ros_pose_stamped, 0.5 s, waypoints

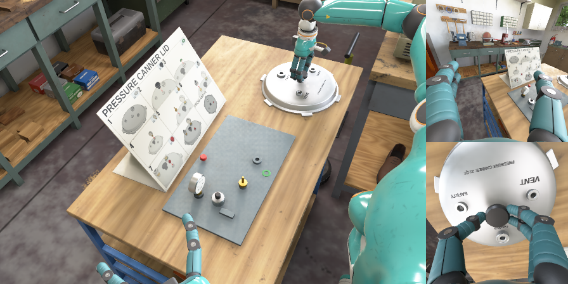R 453 -556 920, -1 0 -100, 16 99 0, 36, tips 0 -28 145, 12 24 146, -12 26 147. L 451 288 1182, 88 -47 -7, -47 -88 2, 126, tips 0 75 145, 12 -74 147, -12 -74 147. Base. Camera 211 446 1709, 35 -56 -75, -88 -47 -7
right_pose: {position: {x: 0.4529, y: -0.5556, z: 0.9204}, orientation: {x: -0.080, y: -0.997, z: 0.001, w: 0.004}}
right_gripper: {position: 0.0358}
right_thumb: {thumb_x: 0.0000, thumb_y: -0.0278, thumb_z: 0.1447}
right_index: {index_x: 0.0115, index_y: 0.0241, index_z: 0.1461}
right_middle: {middle_x: -0.0115, middle_y: 0.0261, middle_z: 0.1466}
left_pose: {position: {x: 0.4508, y: 0.2878, z: 1.1820}, orientation: {x: 0.713, y: -0.169, z: 0.658, w: 0.173}}
left_gripper: {position: 0.1261}
left_thumb: {thumb_x: 0.0000, thumb_y: 0.0751, thumb_z: 0.1454}
left_index: {index_x: 0.0115, index_y: -0.0741, index_z: 0.1465}
left_middle: {middle_x: -0.0115, middle_y: -0.0741, middle_z: 0.1465}
base: {forward: 0.0000, left: 0.0000, turn_left: 0.000}

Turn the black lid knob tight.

right_pose: {position: {x: 0.4531, y: -0.5431, z: 0.9504}, orientation: {x: -0.066, y: -0.998, z: 0.012, w: -0.015}}
right_gripper: {position: 0.0457}
right_thumb: {thumb_x: 0.0000, thumb_y: -0.0324, thumb_z: 0.1451}
right_index: {index_x: 0.0115, index_y: 0.0301, index_z: 0.1464}
right_middle: {middle_x: -0.0115, middle_y: 0.0314, middle_z: 0.1468}
left_pose: {position: {x: 0.4507, y: 0.2878, z: 1.1819}, orientation: {x: 0.713, y: -0.169, z: 0.658, w: 0.174}}
base: {forward: -0.0001, left: 0.0001, turn_left: 0.000}
